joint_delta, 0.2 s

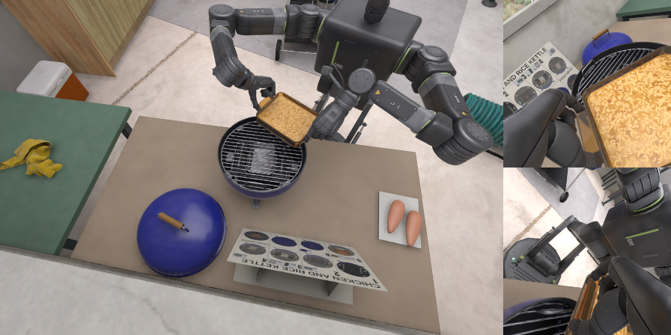R joints 105 50 -90 96 139 -103 -127, 381 -190 271, 4 35 -93, -100 10 0, 39, tips 16 10 124, 15 84 126, 7 44 65, -10 42 58, -21 41 52. L joints 100 33 -79 129 64 -88 93, 402 23 268, -2 -19 -98, -100 9 0, 38, tips 15 -11 124, 15 -83 125, 6 -44 65, -10 -42 58, -21 -41 53. Torso joints 244. Base. Camera 915 144 973, -36 -28 -89, -57 82 -3

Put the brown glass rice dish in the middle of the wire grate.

R490501500453469430424485t499508500i500493500m500500501r500500501l500500501 L503424486482479449592485t501492500i501508499m500500499r500499499l500500500 B500500500
